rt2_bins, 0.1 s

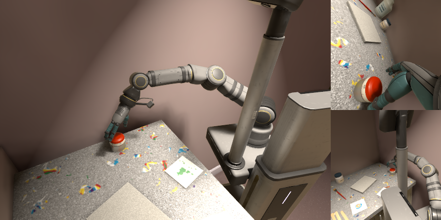R 58 621 89, 11 25 -96, -79 62 7, 81, tips 13 -10 103, 18 89 104, 3 90 105. Camera -530 546 601, 80 -15 -58, -19 -98 0

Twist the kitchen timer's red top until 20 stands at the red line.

0 129 129 122 128 128 128 12 128 128 128 128 128 128 128 128 128
